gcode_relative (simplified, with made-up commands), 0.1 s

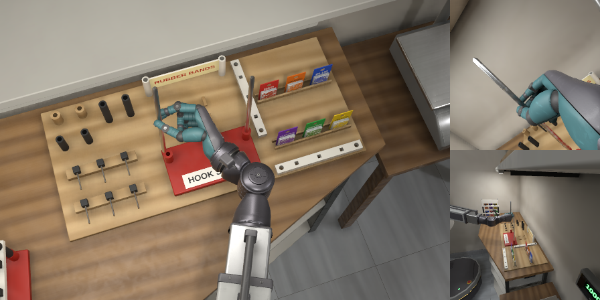R 722 -158 259, 49 87 -5, 87 -48 5, 5, tips 16 41 122, 21 61 121, 3 60 122, -9 31 78, -19 32 71. Camera 230 -79 1324, 33 -15 -93, -39 -92 1

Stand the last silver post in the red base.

G91 G1 X0.1 Y-0.1 Z-1.5 A0.0 B0.0 C0.0 S0.0
